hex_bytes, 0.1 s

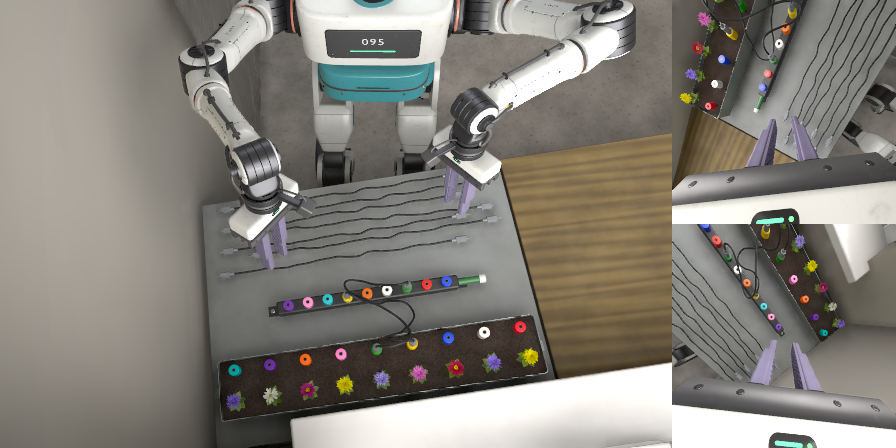R -182 1005 299, -4 96 -29, -57 -26 -78, 27. L 179 1080 429, 0 97 -24, -64 19 74, 27. Base. Camera 2081, -6 94 34, 100 6 0

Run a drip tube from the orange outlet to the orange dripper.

78683B832800750743C9B7E17F98297FC766877C9B800800800
